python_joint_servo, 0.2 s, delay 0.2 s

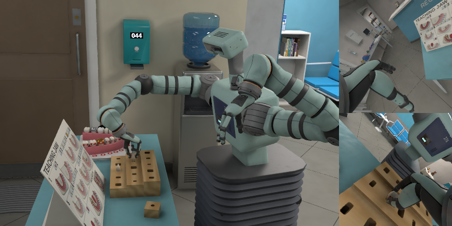R joints 101 36 -92 70 -84 113 22, 486 -73 77, 0 0 -100, -99 17 0, 5, tips 13 27 104, 14 51 105, 6 38 53. L joints 122 132 -67 127 139 -123 93, 318 449 360, 0 -1 -100, -86 -50 0, 81, tips 13 10 103, 18 -89 104, 3 -90 105. Torso joints 184. Base. Camera 770 1309 736, -29 -90 -32, -96 29 3
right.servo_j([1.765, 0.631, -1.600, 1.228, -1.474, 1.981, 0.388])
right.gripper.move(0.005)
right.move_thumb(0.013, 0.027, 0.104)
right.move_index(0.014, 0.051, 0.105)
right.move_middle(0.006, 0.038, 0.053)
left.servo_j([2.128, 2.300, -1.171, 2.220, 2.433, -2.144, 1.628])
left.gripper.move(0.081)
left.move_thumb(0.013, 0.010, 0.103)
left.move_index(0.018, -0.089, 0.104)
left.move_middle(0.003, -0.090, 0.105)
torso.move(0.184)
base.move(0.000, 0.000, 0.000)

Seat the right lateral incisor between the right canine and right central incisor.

right.servo_j([1.941, 0.664, -1.675, 1.238, -1.516, 2.214, 0.086])
right.gripper.move(0.000)
right.move_thumb(0.014, 0.037, 0.101)
right.move_index(0.015, 0.040, 0.101)
left.servo_j([2.129, 2.302, -1.172, 2.220, 2.432, -2.144, 1.626])
